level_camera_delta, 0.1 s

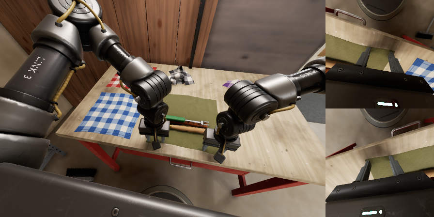R 203 500 193, 0 100 0, -97 0 24, 52. L -30 501 241, 0 100 0, -99 0 11, 51. Base. Camera 1339, 0 77 64, 100 0 0

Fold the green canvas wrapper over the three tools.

R500502500 L500502500 B500500500
